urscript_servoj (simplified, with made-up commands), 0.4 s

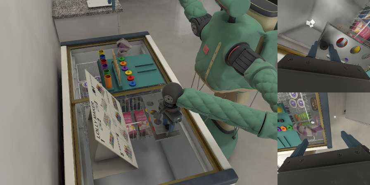R joints -11 117 24 103 119 -94 23, 631 -554 273, 0 0 -100, 0 -100 0, 110. L joints 121 73 -114 122 -80 90 -121, 613 408 64, 0 0 -100, 20 -98 0, 36. Torso joints 473. Base. Camera 967 1026 906, -24 -70 -67, -95 32 0
right: servoj([-0.1900, 2.0476, 0.4148, 1.8045, 2.0718, -1.6360, 0.3964])
right: rq_move(0)
left: servoj([2.1123, 1.2772, -1.9938, 2.1336, -1.3951, 1.5673, -2.1165])
left: rq_move(171)
set_torso([0.473])
set_base([0.000, 0.000, 0.0000])

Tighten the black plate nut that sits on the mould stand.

left: servoj([2.1422, 1.2715, -2.0285, 2.1325, -1.3899, 1.5594, -1.1986])
set_base([0.000, 0.000, 0.0004])
